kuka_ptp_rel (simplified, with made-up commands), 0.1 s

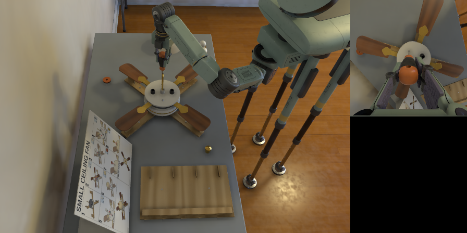R joints -29 112 66 92 66 111 66, 662 -176 1049, 0 0 -100, -67 74 0, 31. Torso joints 587. Base. Camera 1072 824 2042, -27 -54 -79, -92 39 5

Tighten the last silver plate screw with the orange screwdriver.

PTP_REL {A1 0.13, A2 0.10, A3 0.23, A4 0.00, A5 0.04, A6 -0.15, A7 12.73}
GRIP(25.5)
SET_torso({t1 0.9})
